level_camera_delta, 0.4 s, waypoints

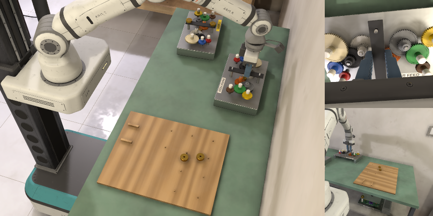R 322 957 997, 0 100 0, -33 0 -95, 21. Base. Camera 1893, 0 76 65, 100 0 0

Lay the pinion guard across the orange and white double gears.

R500504500500500500515
